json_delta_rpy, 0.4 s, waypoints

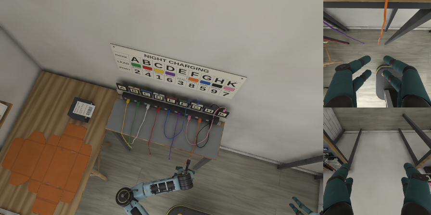R 390 -350 1056, 57 0 -82, 0 100 0, 112, tips 19 -66 131, 19 66 131, -19 66 131, -19 -66 131. L 407 205 798, 27 1 -96, 1 -100 -1, 26, tips 19 21 131, 19 -21 131, -19 -21 131, -19 21 131. Base. Camera 267 294 2227, 32 10 -94, 28 -96 0

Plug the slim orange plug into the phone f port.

{"right": {"position": {"x": 0.2, "y": -0.2, "z": -0.1}, "thumb": {"thumb_x": 0.0, "thumb_y": 0.1, "thumb_z": 0.0}, "index": {"index_x": 0.0, "index_y": -0.2, "index_z": 0.1}, "middle": {"middle_x": 0.0, "middle_y": -0.2, "middle_z": 0.1}, "ring": {"ring_x": 0.0, "ring_y": 0.2, "ring_z": 0.1}}, "left": {"position": {"x": 11.2, "y": -1.1, "z": -164.0}, "rotation": {"roll": -0.2, "pitch": -15.4, "yaw": 0.0}, "grip": 0.23, "thumb": {"thumb_x": 0.0, "thumb_y": -0.1, "thumb_z": 0.0}, "index": {"index_x": 0.0, "index_y": 0.2, "index_z": 0.3}, "middle": {"middle_x": 0.0, "middle_y": 0.3, "middle_z": 0.1}, "ring": {"ring_x": 0.0, "ring_y": 0.1, "ring_z": -0.4}}, "base": {"forward": 0.2, "left": 0.2, "turn_left": 0.0}}
